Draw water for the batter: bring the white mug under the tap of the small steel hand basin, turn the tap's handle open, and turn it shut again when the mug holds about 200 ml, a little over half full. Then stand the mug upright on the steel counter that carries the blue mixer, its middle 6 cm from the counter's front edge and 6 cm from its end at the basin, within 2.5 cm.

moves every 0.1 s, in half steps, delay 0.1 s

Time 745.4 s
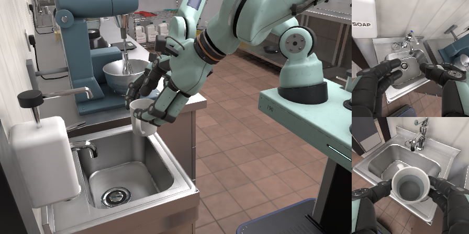C529 R477606462456570444421500561070t500453676i515546678m485547678e546515572 L488570396434569529495456590042t500533676i515469678m485469678e617490385

R537502594 L514496495
R536500586e576462528
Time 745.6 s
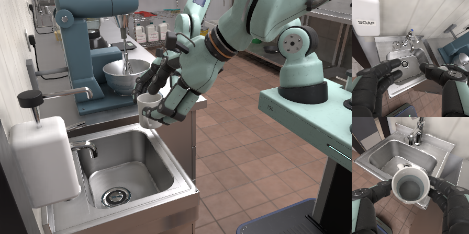C529 R481606472456570444421500561070t500453676i515546678m485547678e555510576 L490569395434569530495456590042t500533676i515469678m485469678e619489385

R532500572e563474527
R523500559e546496534
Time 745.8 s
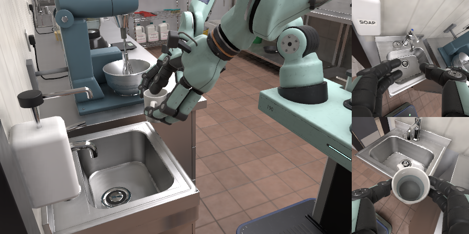C529 R485606481457571444421500561070t500453676i515546678m485547678e562506578 L490569395434569530495457590042t500533676i515469678m485469678e619489385

R519500551e537516548
R519500551e535532560
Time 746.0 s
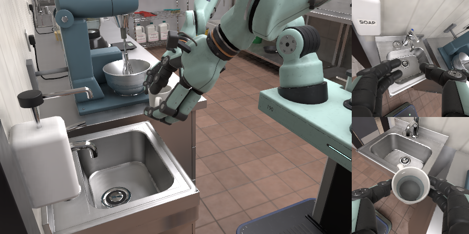C529 R487606487457571444421500561070t500453676i515546678m485547678e567507583 L490569395434569530495456590042t500533676i515469678m485469678e619489385

R521498553e539540566
R523498555e544544568
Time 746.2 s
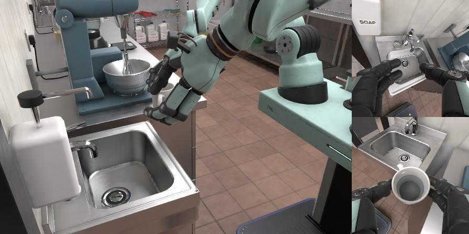C529 R490606494457571444421500561070t500453676i515546678m485547678e571511590 L490569395434569530495456590042t500533676i515469678m485469678e619489385

R523498557e548548568
R525498563e558556571 L502500500
